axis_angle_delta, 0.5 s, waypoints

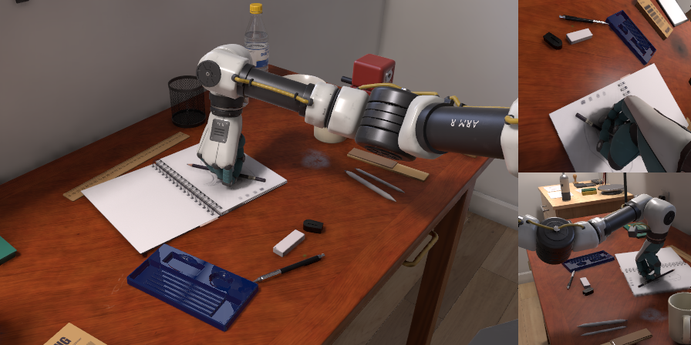R 387 -654 10, -18 -36 -92, 41 82 -40, 0, tips 18 39 106, 20 51 105, 7 45 65, -10 42 58, -22 41 52. Camera 412 202 586, -7 -83 -56, -100 8 0

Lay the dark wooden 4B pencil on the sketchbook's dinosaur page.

position: -0.2 -0.2 -0.5; rotation: -0.78 0.63 0.05 0.4; gripper: 0.6; thumb: -0.1 -0.7 0.1; index: -0.2 1.3 0.3; middle: -0.1 -0.1 0.8; ring: 0.0 -0.3 0.6; little: 0.0 -0.1 0.4
